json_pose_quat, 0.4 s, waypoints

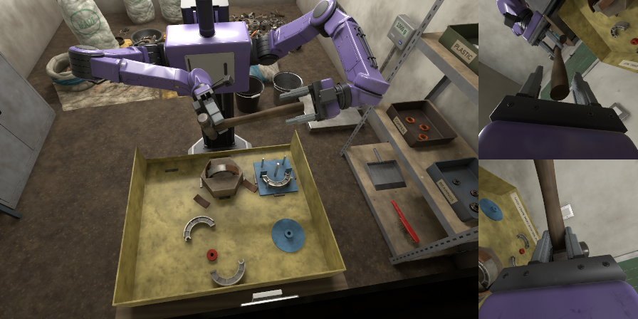R 552 16 287, 95 29 6, 0 -21 98, 29. L 560 196 329, 0 -98 -22, 87 11 -49, 58. Base. Camera 991 15 756, -56 7 -83, 12 99 0
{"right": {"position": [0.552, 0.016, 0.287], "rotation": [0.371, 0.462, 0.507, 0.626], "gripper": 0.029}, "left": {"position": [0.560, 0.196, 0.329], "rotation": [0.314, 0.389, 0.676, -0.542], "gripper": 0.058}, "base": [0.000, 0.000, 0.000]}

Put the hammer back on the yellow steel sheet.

{"right": {"position": [0.556, -0.069, 0.266], "rotation": [0.353, 0.492, 0.499, 0.620], "gripper": 0.001}, "left": {"position": [0.559, 0.195, 0.330], "rotation": [0.315, 0.388, 0.677, -0.541]}}
